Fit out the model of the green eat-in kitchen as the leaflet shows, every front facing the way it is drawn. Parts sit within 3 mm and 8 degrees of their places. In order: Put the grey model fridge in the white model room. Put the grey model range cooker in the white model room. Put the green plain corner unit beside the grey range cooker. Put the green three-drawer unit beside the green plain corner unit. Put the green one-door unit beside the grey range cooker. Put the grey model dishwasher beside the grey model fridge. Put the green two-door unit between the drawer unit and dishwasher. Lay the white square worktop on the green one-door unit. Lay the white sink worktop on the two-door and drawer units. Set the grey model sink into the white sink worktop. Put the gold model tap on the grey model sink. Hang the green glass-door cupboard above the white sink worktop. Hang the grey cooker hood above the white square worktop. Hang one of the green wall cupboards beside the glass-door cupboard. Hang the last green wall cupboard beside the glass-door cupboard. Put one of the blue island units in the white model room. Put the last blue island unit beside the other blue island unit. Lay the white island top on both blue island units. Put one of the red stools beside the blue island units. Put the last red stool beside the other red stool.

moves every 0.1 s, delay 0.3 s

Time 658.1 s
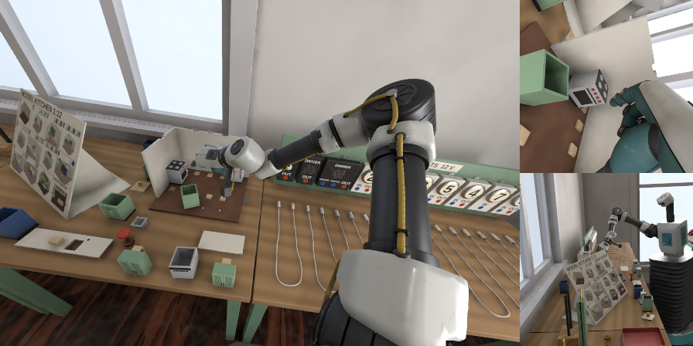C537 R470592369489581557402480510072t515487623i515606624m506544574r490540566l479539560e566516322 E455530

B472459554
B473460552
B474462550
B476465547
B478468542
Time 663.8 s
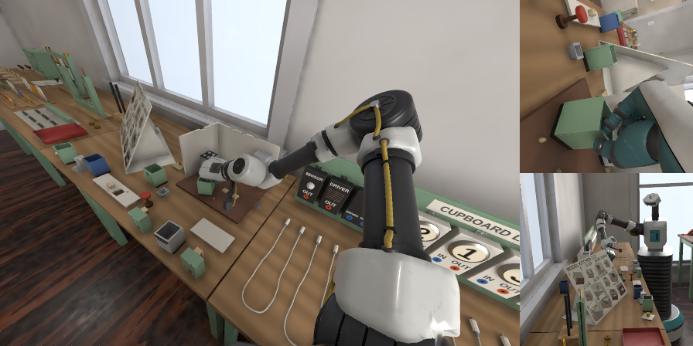C537 R472603368489581558403479511000t515539625i516556626m506544574r490540566l479539560e564521324 E455530

R503485501500502500500i501492497m500500497r500500497l501501497
R507480507500505500500m500500497r500500497
R513481515500508500500m500500497r500500497l500500498
R519486524500510500500m500500497r500500497l500500498
R521491529501511500500
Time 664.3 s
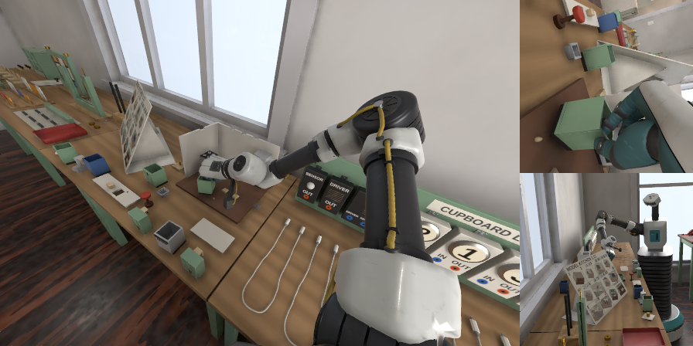C537 R473601369490581558403479512000t515541624i516555625m506544570r490540562l479539556e566521324 E455530

R520493528501510500500m500500497r500501498l500501498
R515493522501507500500
R509495512m500500497r500501498
R503497503500501500500
Rr499501499l500501499
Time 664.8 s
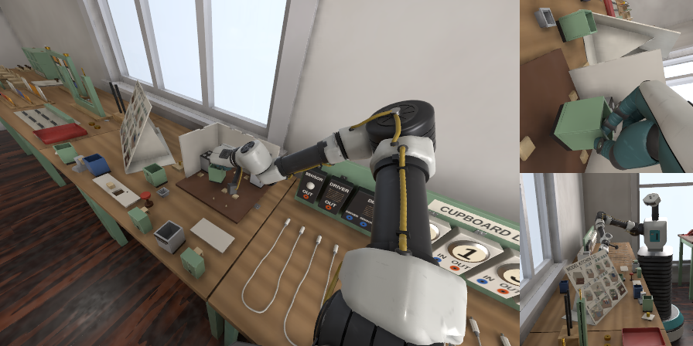C537 R481596380499581559406479526000t515541624i516555625m506544566r490540558l479540553e572524322 E455530

hold
hold
Rm500501499r500502499
B499500502
B495500514
